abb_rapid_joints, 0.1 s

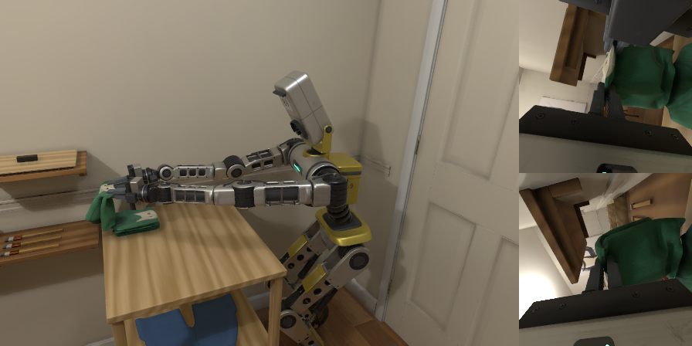R joints 75 -6 -17 22 27 -13 78, 823 -76 953, 96 25 -11, -11 -3 -99, 8. L joints 87 -5 -99 22 -2 -9 12, 806 2 952, 95 -31 -9, -10 -2 -99, 6. Torso joints 268. Base. Camera 501 1220 1488, -18 -91 -36, -98 18 2
T_ROB_R: MoveAbsJ [75.1,-6.1,-17.2,21.8,27.5,-12.8,77.7], vmax, fine, tool0;
T_ROB_R: g_MoveTo 8.0;
T_ROB_L: MoveAbsJ [86.6,-4.7,-99.1,22.4,-1.5,-8.9,12.4], vmax, fine, tool0;
T_ROB_L: g_MoveTo 6.5;
Set_torso [267.7];
Set_base [0.0,0.0,0.0];

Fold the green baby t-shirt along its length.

T_ROB_R: MoveAbsJ [73.3,-5.9,-16.1,25.3,24.2,-14.2,80.0], vmax, fine, tool0;
T_ROB_R: g_MoveTo 8.2;
T_ROB_L: MoveAbsJ [87.0,-3.4,-99.4,25.2,-1.1,-10.4,12.2], vmax, fine, tool0;
T_ROB_L: g_MoveTo 4.1;
